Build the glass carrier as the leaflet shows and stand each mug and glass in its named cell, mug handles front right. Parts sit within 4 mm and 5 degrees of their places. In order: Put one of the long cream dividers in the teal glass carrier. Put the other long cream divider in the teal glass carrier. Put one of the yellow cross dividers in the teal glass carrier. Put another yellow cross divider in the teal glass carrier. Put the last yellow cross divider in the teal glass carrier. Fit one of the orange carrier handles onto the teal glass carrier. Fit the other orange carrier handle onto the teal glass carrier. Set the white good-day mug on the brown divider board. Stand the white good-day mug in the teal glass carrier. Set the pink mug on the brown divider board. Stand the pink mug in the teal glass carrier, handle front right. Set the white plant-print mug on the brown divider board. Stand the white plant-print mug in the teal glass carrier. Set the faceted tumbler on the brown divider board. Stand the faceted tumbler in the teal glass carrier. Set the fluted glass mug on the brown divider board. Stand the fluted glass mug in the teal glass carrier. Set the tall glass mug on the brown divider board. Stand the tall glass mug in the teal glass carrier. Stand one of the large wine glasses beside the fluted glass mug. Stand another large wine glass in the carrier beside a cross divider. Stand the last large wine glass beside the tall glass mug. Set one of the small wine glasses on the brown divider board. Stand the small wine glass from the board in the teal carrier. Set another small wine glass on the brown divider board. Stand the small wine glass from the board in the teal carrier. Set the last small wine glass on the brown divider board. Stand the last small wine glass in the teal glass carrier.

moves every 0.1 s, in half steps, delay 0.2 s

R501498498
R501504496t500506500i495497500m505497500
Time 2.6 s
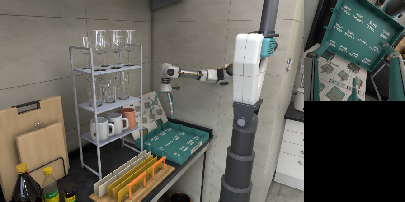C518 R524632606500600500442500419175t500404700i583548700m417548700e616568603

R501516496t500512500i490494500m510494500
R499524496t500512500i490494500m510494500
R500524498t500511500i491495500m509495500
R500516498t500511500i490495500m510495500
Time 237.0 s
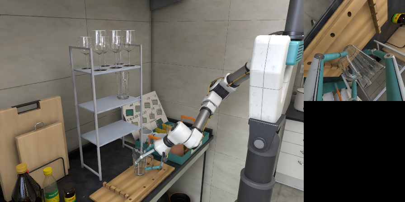C518 R492665500439576523430435527063t500469698i535520699m463521699e594575542

hold
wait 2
Rt500503499i480494496m521494496
Rt500499500i500500501m500500501
Ri501501500m499501500
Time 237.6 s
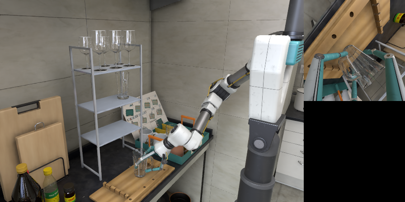C518 R492667500439576523430435527063t500469698i535519699m463520699e595576541

R501498498t500499500i501502500m499501500
Rt500498500i501502499m499502499
Rt500497500i501502500m499502500
Rt500487501i506505500m494505500
Rt500485501i507505500m493505500
Rm495503500
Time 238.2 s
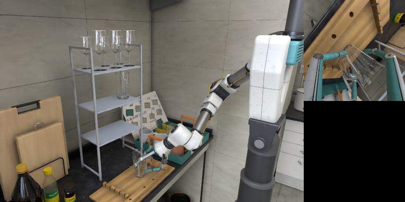C518 R492667500439575523430434527075t500462698i540522700m458524699e595576541

Ri501501500m500501500
R511498495m503499500
R529494493t500499500
R549482490500496498500e526488523
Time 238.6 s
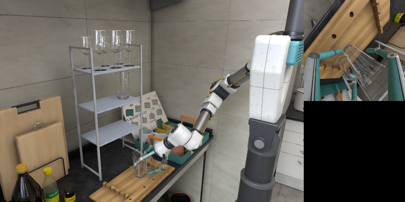C518 R492667500439576523430434527089t500451699i545526699m454527699e595576541

R563462489501492494500e529474536
R551438490503484487500e511450547
R519416495505476478500e483422551
R487398499506470472500e456398547
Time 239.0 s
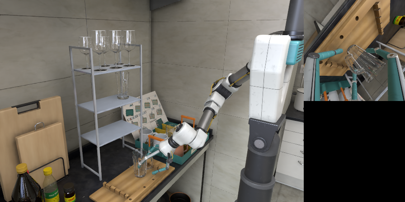C518 R501662498440577521426437524088t500450699i544525699m456526699e599572547

R471390501507466470500e442380542
R469398499507466468500t500502500i497498500m503498500e440378533
R471414501507464468500t500508500i490494499m510494499e441382522
R472438503507466468500t500503500i497498500m503498500e445396509
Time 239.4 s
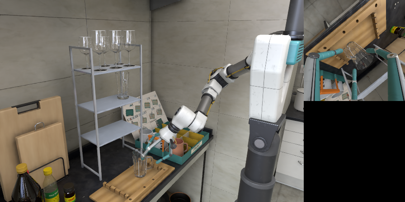C518 R499647498449585514415447509088t500450699i544525699m457526699e590553554

R472460504507466470500t500498500i502501500m497501500e446408498
R472480504505466470500
R473494506507466468500
R473502506507466468500
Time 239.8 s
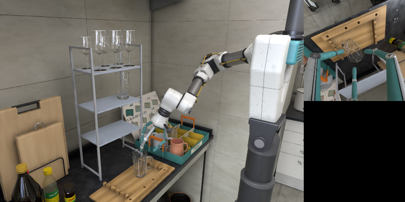C518 R496637499463593508407464488081t500452699i541523699m459523699e580537554

R473504506507464468500
R473506506505464470500
R473506506505466470500
R478510503506472474500
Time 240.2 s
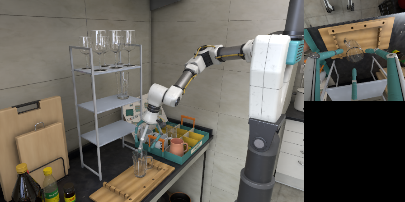C518 R491638501482598506408485464084t500451699i542524699m458524699e570529548

R485514499504480483500
R493516497504488489500
hold
hold
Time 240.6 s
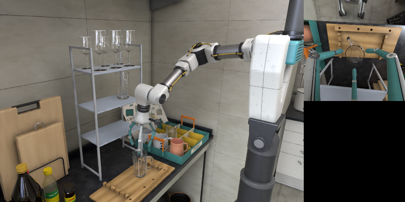C518 R489641501493600506413497451084t500451699i542524699m458524699e563528541

hold
hold
R501510496500494502500
R501522496500490502500
R501536496500490500500
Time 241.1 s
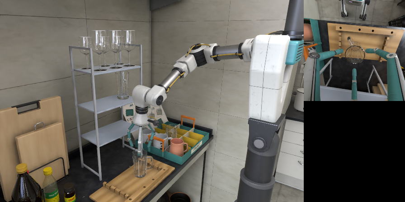C518 R489642502494600507413498450084t500451699i542524699m458524699e563529541

R501540496500492500500
R501538496
R499528496e496514491
hold
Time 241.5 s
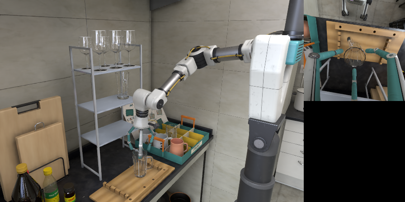C518 R489649501494600506417498445084t500451699i542524699m458524699e563533539

hold
hold
Rt500503500i497499500m503499500
Rt500505500i496498500m505498500
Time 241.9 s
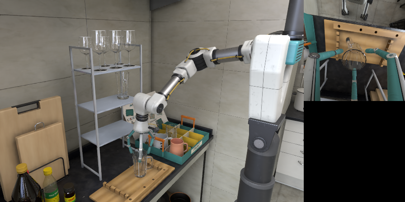C518 R489651501493600506417498445084t500451699i542524699m458524699e562534538

Ri496498500
Rt500505500i496497500m504497500
Rt500505500i496497500m504497500
Ri496498500m504497500
Rt500500501i499500500m500499500
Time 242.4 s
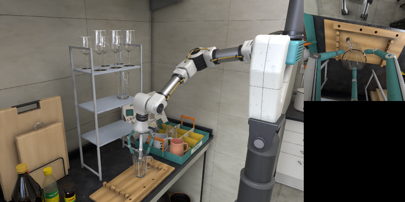C518 R489651501493600506417498445073t500458699i537521699m463522699e562534538

Rt500511499i485492498m514492498
Rt500524495i471483493m529483493
Rt500532491i461477487m540477487
hold
Ri462476487m539476487
Rt500529493m538475487
R501498498
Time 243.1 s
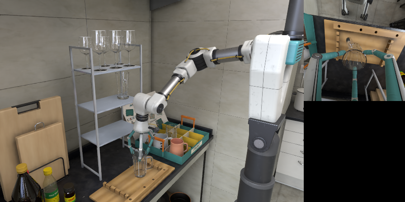C518 R489651501493600506417498445067t500461698i534521699m465522699e562534539

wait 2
R500480498
R501458498
R505426503500498500500
R513402511
R531398534500494500500e534430548
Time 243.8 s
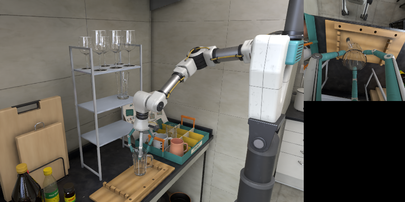C518 R489646501493600506417498445067t500461698i534521699m465522699e563531540

R551408558502492500500
R565422575501492498500
R571430584500490498500
R572434588500490498500e592450567
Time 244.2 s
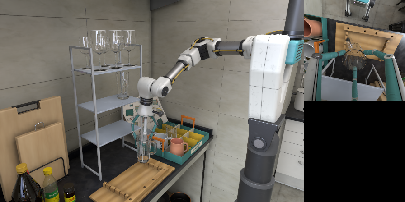C518 R498628512493600506419498441067t500461698i534521699m465522699e572519551

R568438589500490500500e594452560
R563446594500490500500e590458551
R555454602501490498500e591468544
R545464611501490498500e582476536
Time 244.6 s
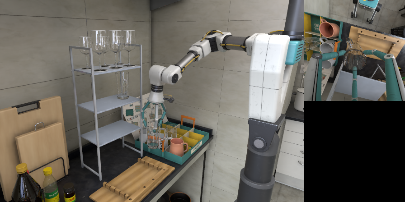C518 R508619527492600505423497436067t500462698i534521699m465522699e589510562

R534476617501490498500e568488527
R519486623500490498500e556498522
R509498623501492498500e541508515
R498508624502492500500e523514509
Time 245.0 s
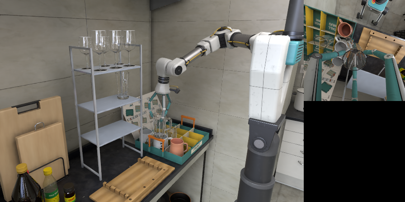C518 R515615548493600505427498432067t500461698i534521699m465522699e602507568

R492516623502492500500e509518504
R488520622502492500500e494522499
R486520623502492500500e489524496
R483522621502494501500e480530494
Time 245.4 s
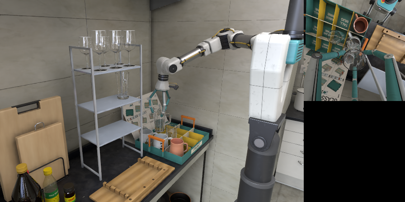C518 R514618570493600504431498428067t500461698i534521699m465522699e604510569

R485522621502494501500e471536488
R485524621502494501500e459544485
R486528614502492500500e447550477
R490546587e447556474
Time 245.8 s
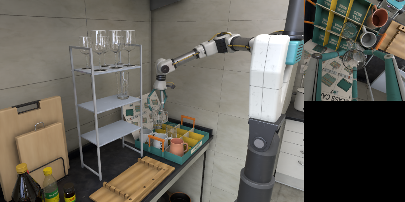C518 R510623595492600504434498425067t500462698i534521699m465522699e599516567

R494562553
R499560523502498501500i463475486m538474487
R501544506
R501520498
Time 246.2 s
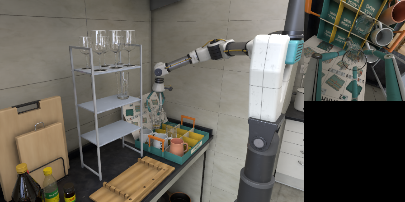C518 R509633605493600504436498423067t500461698i534521699m465522699e592525563

hold
hold
R501494496
hold
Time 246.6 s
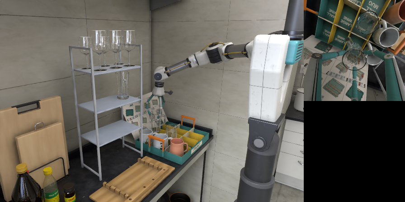C518 R509637605492600504436498423067t500461698i534521699m465521699e591528563

R501496496
R501506496
R503520497
R503534497
R503542495
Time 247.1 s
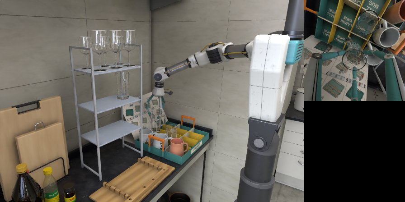C518 R509638606492600504436498423067t500461698i534521699m465521699e591529562

R501544496
R503544495
R503536495
R503526495
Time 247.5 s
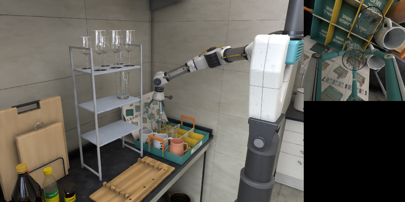C518 R509647606492600504436498423067t500461698i534521699m465521699e588535559

R501518496
R501514496
R501508496
R501502496t500522496i472480492m529481492
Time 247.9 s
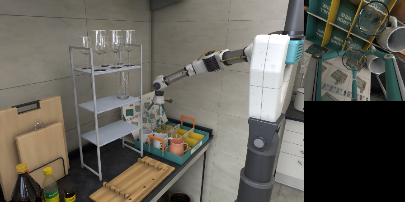C518 R509652606492600504436498423067t500461698i534521699m465521699e586539557

Rt500507499i490493498m510493498
Rt500499500i501500500m500501500
Ri501501500m499501500
Rt500499500i501501500m499501500
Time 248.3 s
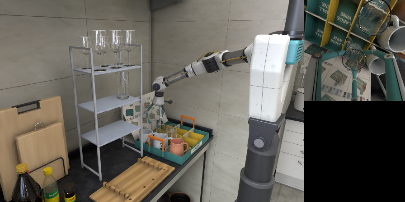C518 R509653606492600504436498423070t500459699i535521699m463522699e585540557

Rt500499500i502501500m499501500
Rt500495500i505503500m496503500
R503496495t500494500i505503500m495502500
Rm497501500
Ri502500500
hold
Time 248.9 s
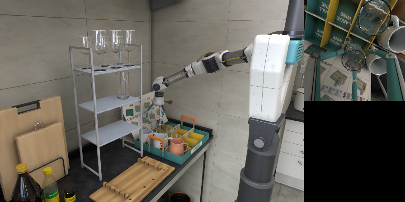C518 R509653605492600504436498423082t500453699i540524699m458524699e585540557

Rt500500501
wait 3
Re490500494
R503494495
hold
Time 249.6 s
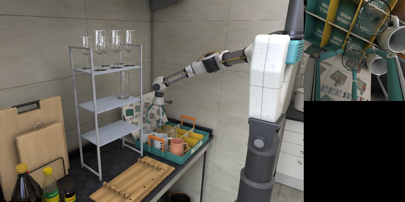C518 R509653606492600504436498423083t500452700i541524699m458524699e585540557

hold
hold
Rt500503500i498499500m502499500
Rt500505500i496498500m504497500
Rt500505500i496498500
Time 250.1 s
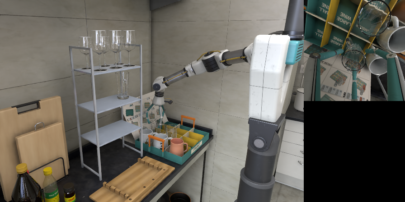C518 R509653606492600504436498423082t500452700i541524699m459524699e585539557

Rt500505500i496498500m504498500
Rt500505500i496498500m501500500
Rt500505500i496498500
Rt500500499i496498500
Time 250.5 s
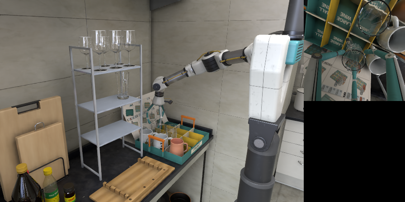C518 R509653606492600504436498423072t500459700i536521699m461523699e585539557

Rt500505499i494497499m506496499
Rt500518497i480488496m522487496
Rt500529493i467480490m535479490
Rt500533491i462477487m540477488
R503492493
R504490493500498500500t500530492m538475488
R504492493
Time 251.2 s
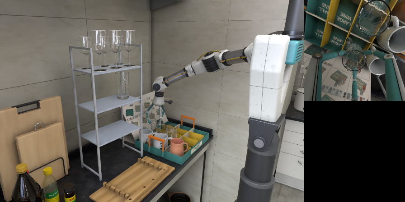C518 R509653606492600504436498423067t500462699i533521699m464523699e585539557

R504494493
R504496493
Rt500523495i471482492m529481492
Rt500508499i490494499m510493499
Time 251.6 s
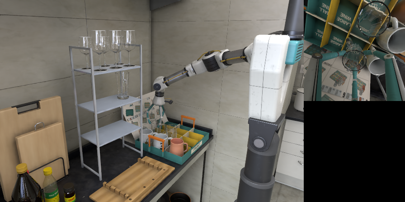C518 R510653605492600504437498423067t500462698i533521699m464523699e586538558

Rt500499500i501500500m499500500
Rt500499500i501500500m499501500
Rt500499500i501501500m499501500
Rt500498500i502501500m499501500
Rt500494500i506503500m496502500
Rt500493500m495502500
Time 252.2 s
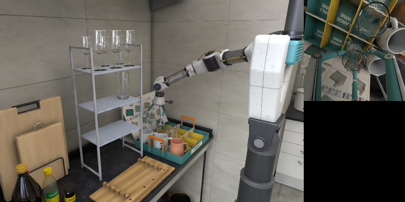C518 R510653605492600504437498423073t500459699i535522699m461524699e587538558

Ri504501500m497501500
Rt500498501m500499500
Rm501498500
Ri501500500
Rm501499500
hold
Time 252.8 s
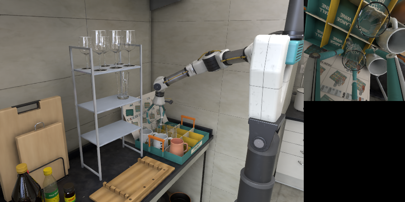C518 R510653605492600504437498423083t500452700i541524699m458524699e586538558

hold
R501476496
R499454494i499500500
R499420488501504504500t500506499i493496499m507496499
R500402475499510506500t500502500i499499500m501499500e548430538
R500402455499522513500e567424542
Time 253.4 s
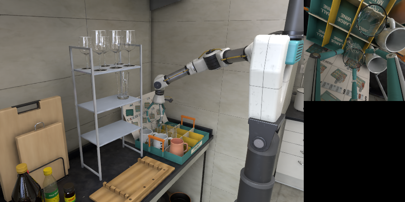C518 R509644604491599505436498423075t500455699i538522699m462522699e589534561

R500416432498532519500e575432540
R501434418499538521500t500499500e580446533
R502442413497538523500e570458527
R502446411497540523500
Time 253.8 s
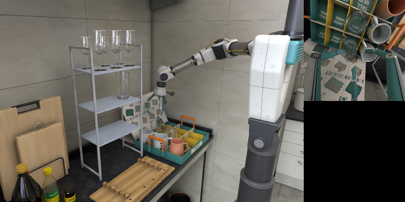C518 R509630593481598507423490437079t500454700i540523699m460523699e603520568

R502446411497540523500
R499446410497540523500
R499446410498540525500
R499446410498540525500
